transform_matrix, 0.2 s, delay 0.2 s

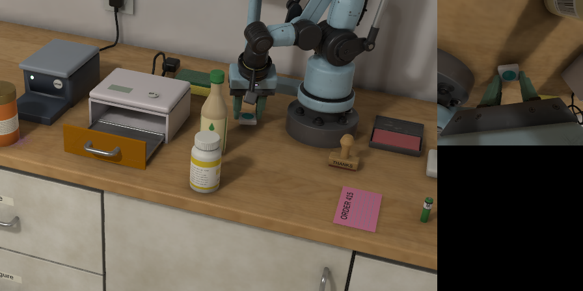R 46 -159 36, -31 -10 -95, 38 -92 -2, 39. Camera 1381 139 760, -83 -22 -51, -30 95 7
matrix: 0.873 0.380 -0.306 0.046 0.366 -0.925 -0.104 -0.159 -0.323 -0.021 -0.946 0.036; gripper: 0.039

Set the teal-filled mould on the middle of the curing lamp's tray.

matrix: 0.809 0.512 -0.287 0.069 0.491 -0.859 -0.148 -0.180 -0.323 -0.021 -0.946 0.098; gripper: 0.034
